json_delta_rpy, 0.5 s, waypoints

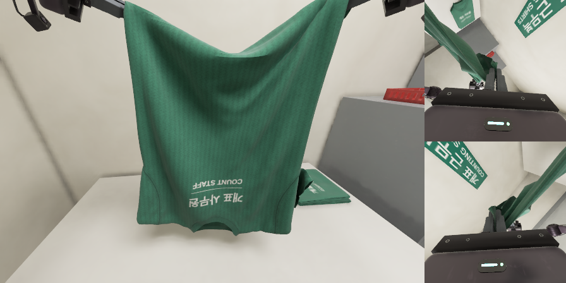R 518 -193 769, 55 79 -28, -68 24 -69, 4. L 517 193 769, 55 -79 -28, 68 24 69, 3. Base. Head 3 24. Camera 147 5 651, 91 5 -41, 5 -100 0

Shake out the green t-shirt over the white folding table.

{"right": {"position": {"x": 0.2, "y": -1.7, "z": 1.3}, "rotation": {"roll": -12.9, "pitch": -15.6, "yaw": 7.9}, "grip": 0.05}, "left": {"position": {"x": -0.3, "y": 0.7, "z": 2.4}, "rotation": {"roll": 13.0, "pitch": -15.8, "yaw": -7.6}, "grip": 0.05}, "head": {"pan": -0.1, "tilt": 0.1}}
